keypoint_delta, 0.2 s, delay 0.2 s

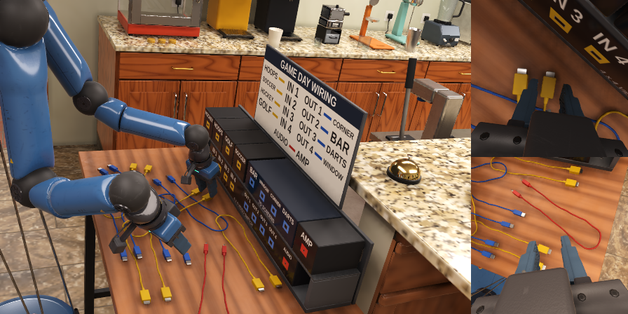R -33 676 913, 41 79 46, 75 0 -66, 34. L 26 824 1406, 24 92 31, 79 0 -62, 34. Base. Camera 1662, 6 44 89, 99 -14 0

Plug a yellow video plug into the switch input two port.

R500500500 L500521501500499501499499500 B500500500
